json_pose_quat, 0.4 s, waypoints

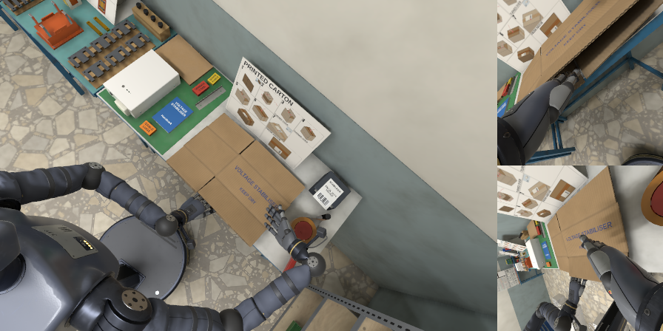R 475 -384 1040, -15 99 0, 57 9 -82, 28, tips 55 104 75, 27 140 101, 5 154 102, -18 145 97, -40 122 87. L 372 -174 836, 2 0 -100, -97 23 -2, 30, tips 55 -104 74, 27 -143 97, 4 -156 99, -17 -145 98, -40 -123 85. Base. Camera 309 -294 1969, 30 6 -95, 56 -82 13
{"right": {"position": [0.475, -0.384, 1.040], "rotation": [0.690, -0.654, -0.264, -0.162], "gripper": 0.028, "thumb": [0.055, 0.104, 0.075], "index": [0.027, 0.140, 0.101], "middle": [0.005, 0.154, 0.102], "ring": [-0.018, 0.145, 0.097], "little": [-0.040, 0.122, 0.087]}, "left": {"position": [0.372, -0.174, 0.836], "rotation": [0.006, -0.620, 0.785, -0.007], "gripper": 0.030, "thumb": [0.055, -0.104, 0.074], "index": [0.027, -0.143, 0.097], "middle": [0.004, -0.156, 0.099], "ring": [-0.017, -0.145, 0.098], "little": [-0.040, -0.123, 0.085]}, "base": [0.000, 0.000, 0.000]}

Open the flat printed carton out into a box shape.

{"right": {"position": [0.467, -0.446, 1.024], "rotation": [0.737, -0.626, -0.137, -0.215], "thumb": [0.055, 0.104, 0.074], "index": [0.027, 0.143, 0.097], "little": [-0.040, 0.123, 0.085]}, "left": {"position": [0.371, -0.173, 0.832], "rotation": [-0.003, -0.619, 0.785, 0.006], "gripper": 0.027, "index": [0.026, -0.143, 0.097], "middle": [0.004, -0.149, 0.107], "ring": [-0.018, -0.144, 0.098], "little": [-0.040, -0.123, 0.084]}}
